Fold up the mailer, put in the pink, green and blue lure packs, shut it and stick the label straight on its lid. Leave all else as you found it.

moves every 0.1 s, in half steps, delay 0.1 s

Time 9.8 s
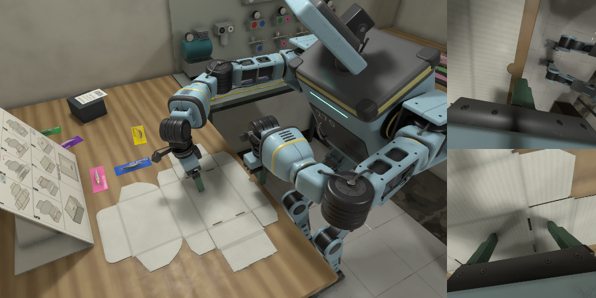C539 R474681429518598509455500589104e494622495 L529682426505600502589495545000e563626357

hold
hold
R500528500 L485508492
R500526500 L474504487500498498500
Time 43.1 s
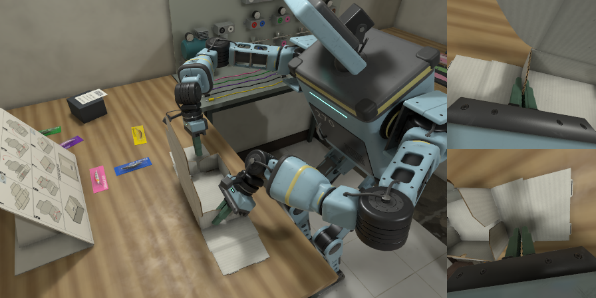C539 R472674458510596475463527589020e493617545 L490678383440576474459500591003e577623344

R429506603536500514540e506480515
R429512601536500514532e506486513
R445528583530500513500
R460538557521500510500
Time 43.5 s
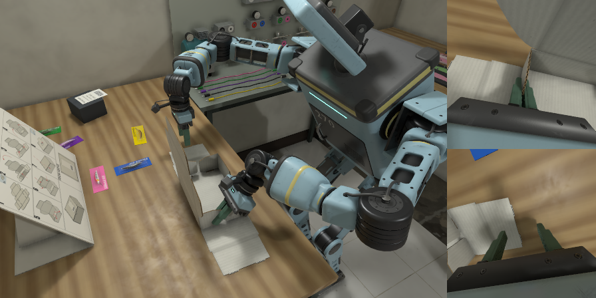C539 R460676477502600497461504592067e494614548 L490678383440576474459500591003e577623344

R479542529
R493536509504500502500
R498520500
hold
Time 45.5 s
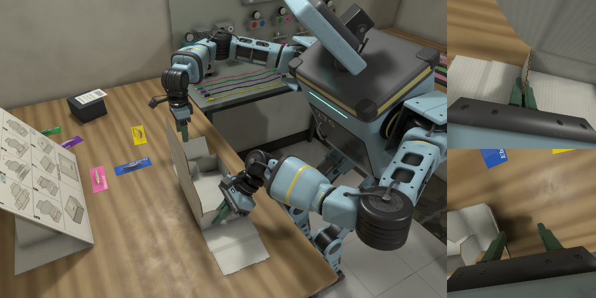C539 R461668469500600498461502592066e493611541 L490678383440576473459500591003e577623344

R517508460504500502500
R515496460498500504500
R515474458497500506500
R517466454495500509500
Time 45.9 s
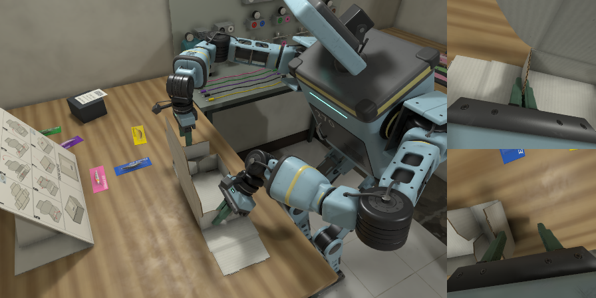C539 R465666461497600499461500592066e492609535 L490678383440576473459500591003e577623344

R519470452495500511500e501474478
R518478450495500511500
R520482449495500511500
R520490447495500511500
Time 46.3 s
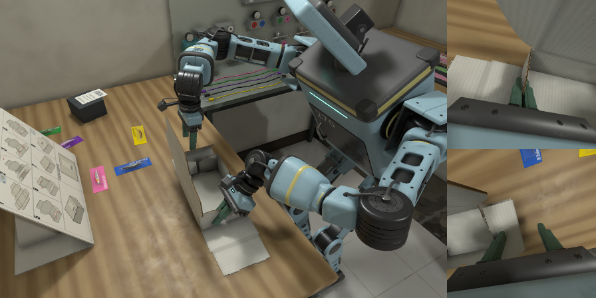C539 R469661452490599496461500592066e492606531 L490678383440576473459500591003e577623344

R520496447495500511500
R520502447495500511500
R518506450495500511500
R519512452495500511500
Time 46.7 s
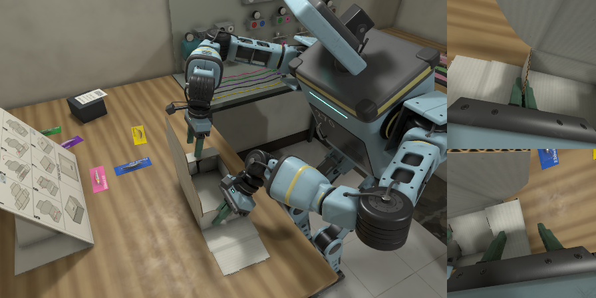C539 R474660441481598492461500592066e492604523 L490678383440576473459500591003e577623344

R517516456495500511500e502494468
R511522471493498511500e502496480
R504526485493498513494e499504494
R497530494492500517500e496514504
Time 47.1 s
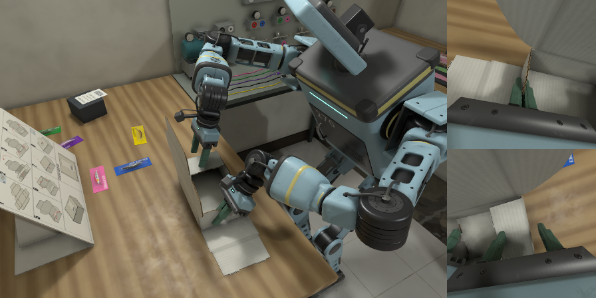C539 R477664433471595488461500592066e492604517 L490678383440576473459500591003e577623344

R495532495492500521489e497514506
R492538497492500521500e498514500
R490540499492500519495
R488534499492500519500
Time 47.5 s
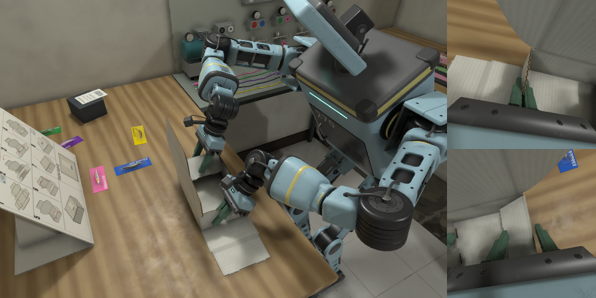C539 R477670432459589482460500592050e491606518 L490678383440576473459500591003e577624344

R488532501494500517495
R486528504496502515500
R486522504495502513483
R485516508495500511500
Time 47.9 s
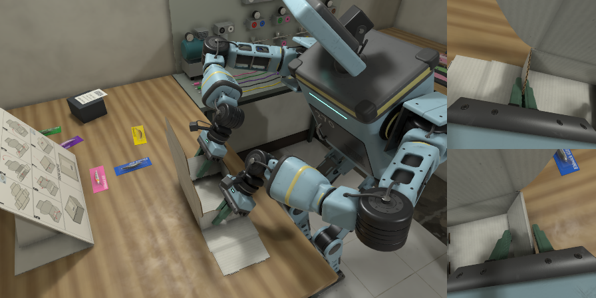C539 R474675432447582477461500592034e491611519 L490678383440576473459500591003e577624344

R487508510497498508490
R487506512499500506490
R486504516500502502490
R487504514502502502490
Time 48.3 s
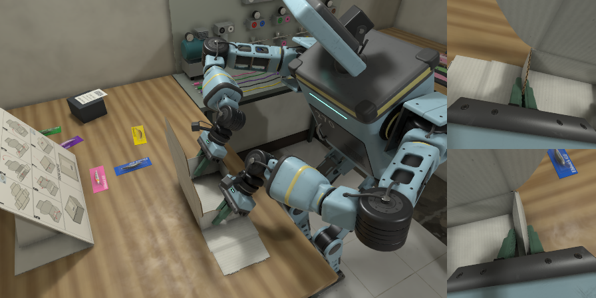C539 R473676433444579475460501592023e490611521 L490678383440576473459500591003e576624344

R489504509502502502490
R493504507500500502490
R493504505500500502491
R493504505500500502491
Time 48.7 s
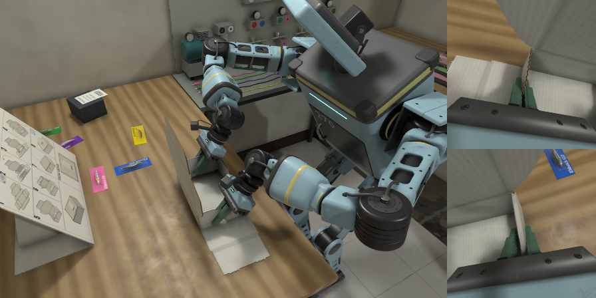C539 R473676434444579475460501592016e490612522 L490678383440576473459500591003e576624344

R492504503500502500492
R494504503502502500493
R494504503502500502493
R494504501500500502493
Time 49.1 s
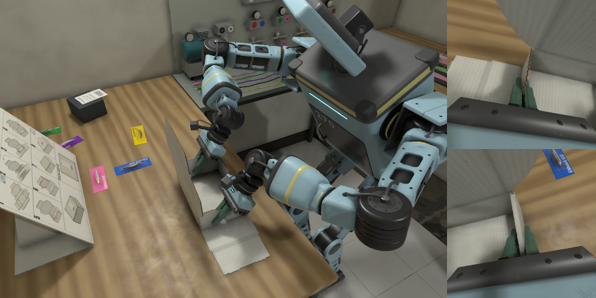C539 R472676435444579476460500592013e490612522 L490678383440576473459500591003e576624344

hold
hold
hold
hold
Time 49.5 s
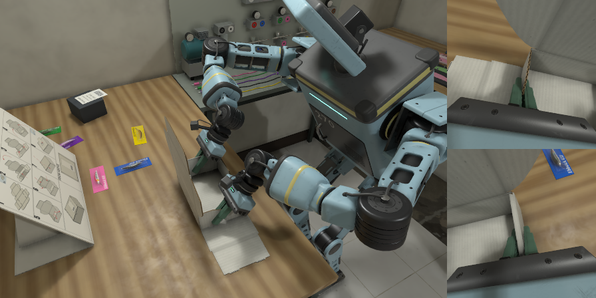C539 R472676435444579475461501592011e490612522 L490678383440576473459500591003e576624344

hold
hold
hold
hold
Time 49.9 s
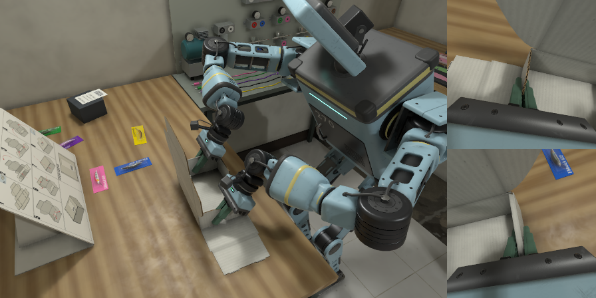C539 R472676435444579475461500592010e490612522 L490678383440576473459500591003e576624344

hold
hold
R496502498500500500495
hold
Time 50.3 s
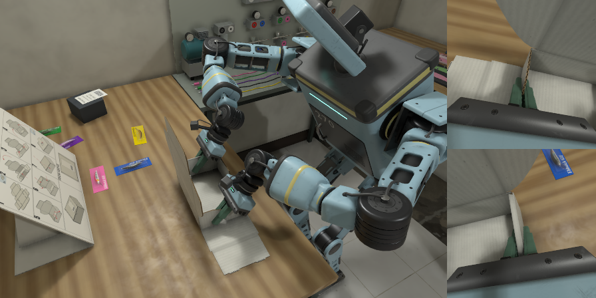C539 R472676435444579476461500592009e490612522 L490678383440576473459500591003e576624344

hold
hold
R498502496
hold
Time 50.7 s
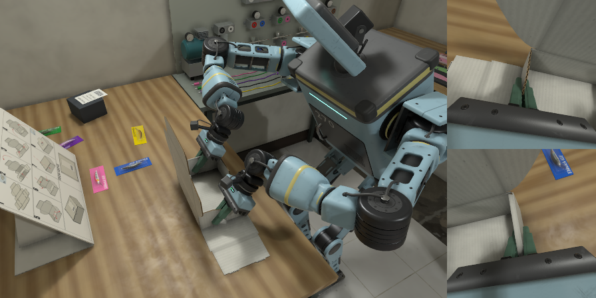C539 R472676435444579476460500592009e490612522 L490678383440576473459500591003e576624344

R498504496
R498510496
R498520496e500504496
R498530496
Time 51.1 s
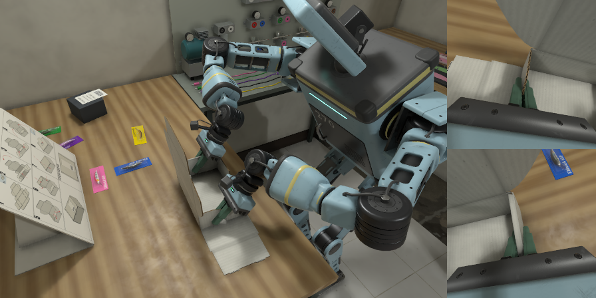C539 R472676435443579476460500592009e490611522 L490678383440576473459500591003e576624344

R498540498500500500506
R498548498
R498556498
hold
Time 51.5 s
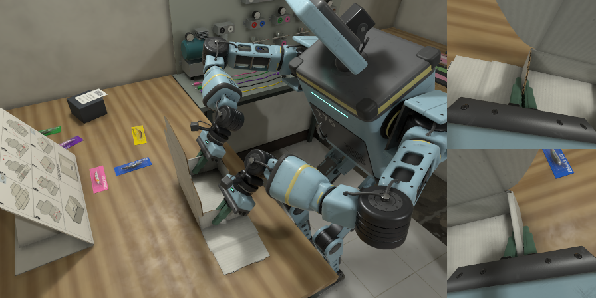C539 R472677435444579476461500592010e490612522 L490678383440576473459500591003e576623344

R496548496498500502500
hold
hold
hold
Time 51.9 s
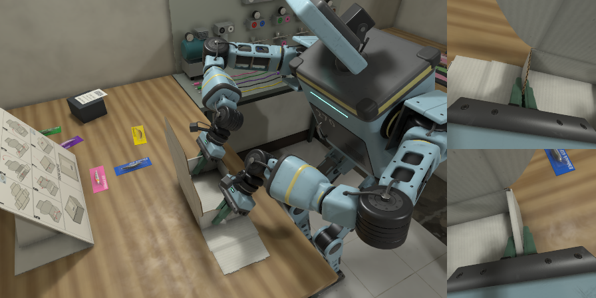C539 R473678435445580476461500592009e490612522 L490678383440576473459500591003e576623344

R496530496499500506490
R494516497
R494504497
R494494499e500490504
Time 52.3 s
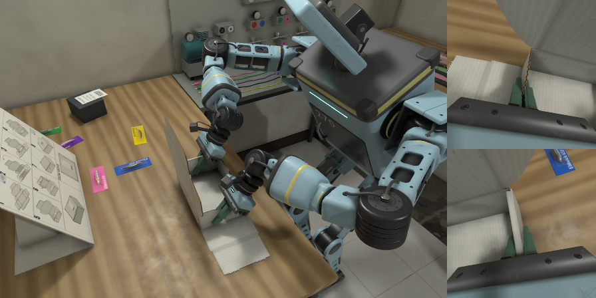C539 R473678435446581477461500592009e490612522 L490678383440576473459500591003e576623344

R492492501
R492494501497500506500
R492496503
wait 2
R492504503
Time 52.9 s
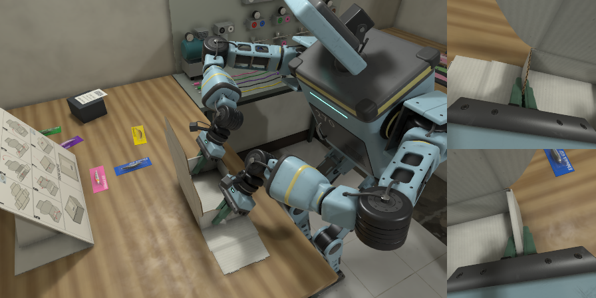C539 R472677435446581477461500592009e490611522 L490678383440575473459499591003e576623344

R492510503
R490518503
R490528501497500506506
R490536501
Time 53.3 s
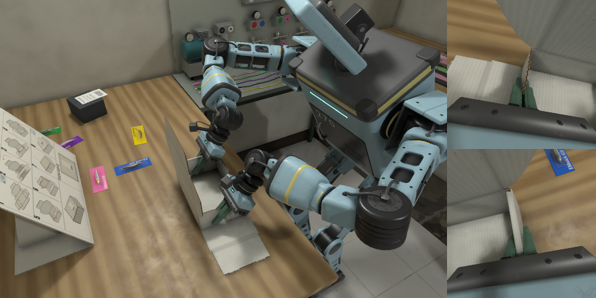C539 R472678435446581477461500592009e490612522 L490678383440576473459500591003e576623344

R488544501
R490546503
hold
hold
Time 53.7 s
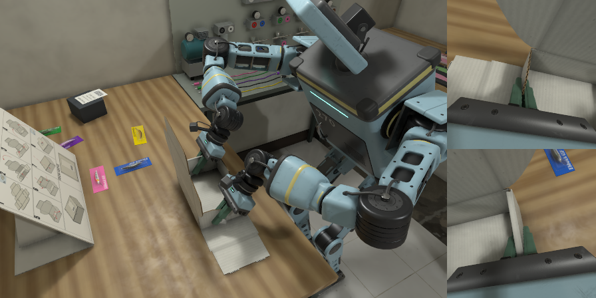C539 R472678435445580476461501592009e490612522 L490678383440576473459500591003e576623344

R492530501
R494516499499500506510
R496502496 L498516496498502500500
R496492496e502490496 L498516498500504500500
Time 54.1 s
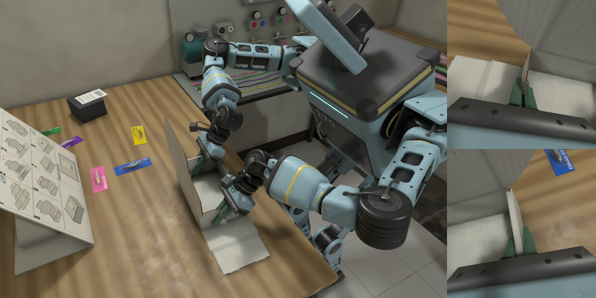C539 R472678435446581477461500592010e490612522 L490678383440576473459500591003e576623344

R495492495e500490500 L498518498502504498500
R496494496499500506504 L500522500503504494500
R498502500500500502491 L504524500505502489500
L504526502505502487500
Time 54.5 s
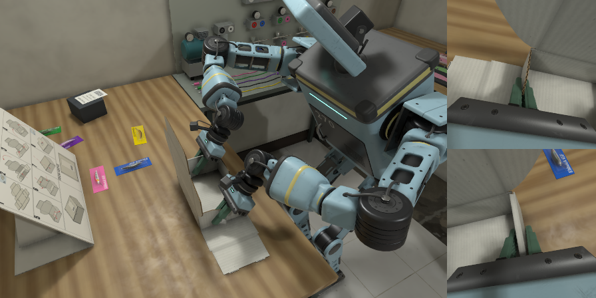C539 R472676435444579476461500592012e490611522 L490678384441577475460500592003e576624344

R498502498
hold
L502522500
hold
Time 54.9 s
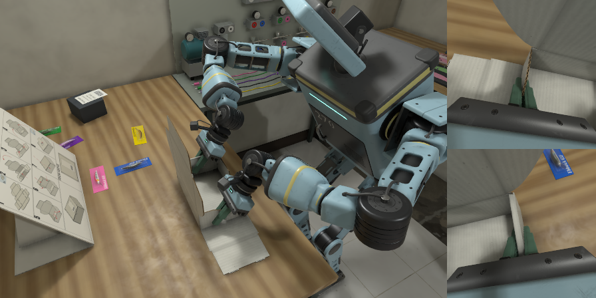C539 R472676435444579476461500592011e490611522 L491678384444579476460500592003e576624344

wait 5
R498500498
hold
hold
R494502501500500500494
R492504503500498500494
R492510501498498500495
R494518503
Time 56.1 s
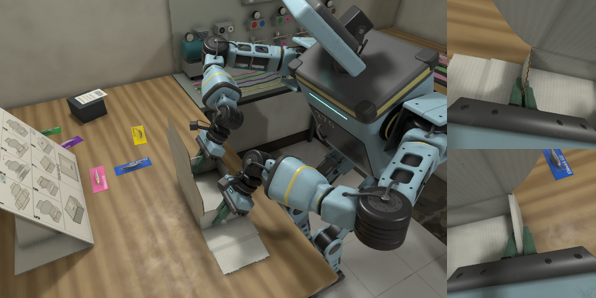C539 R472676435444579476460500592009e490611522 L491679384444579476460500592003e576624344

R494526503
R494536503500500500506
R494546503
R494552503
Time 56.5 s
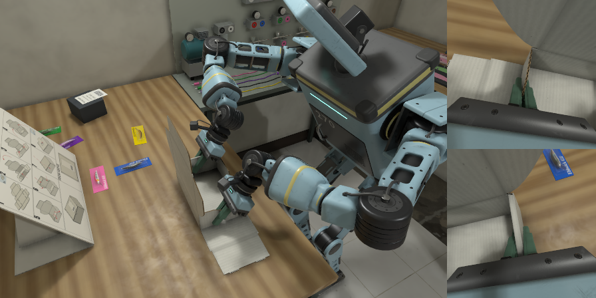C539 R472677435443579475460500592009e490612522 L491679384444579476460500592003e576624344

R494550503
hold
hold
hold
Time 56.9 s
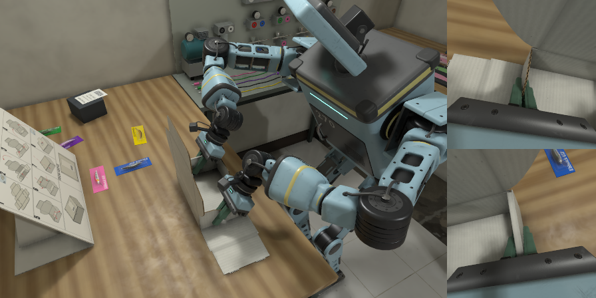C539 R472678435445580476460500592009e490613522 L491679384444579476460500592003e576624344

R492546499498500504509
R490546497
R489546493
R487548491
